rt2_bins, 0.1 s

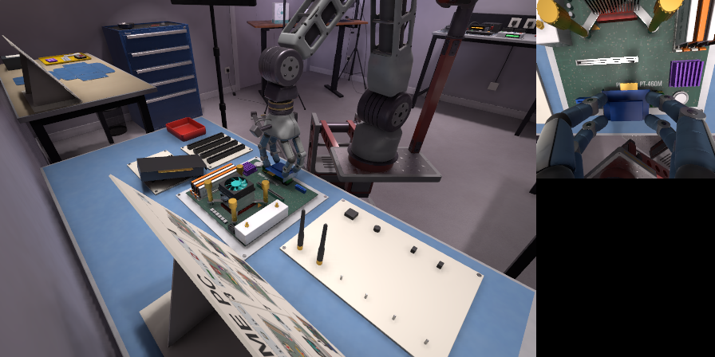R 559 -339 49, 5 3 -100, -74 -67 -6, 52, tips 18 -32 146, 18 36 146, -18 36 146, -18 -35 146. Base. Camera 1159 -365 439, -81 -1 -59, -1 100 -1

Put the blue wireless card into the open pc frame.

0 128 128 128 129 128 129 111 128 123 128 128 134 128 128 134 128 128 122 128 128 128 128
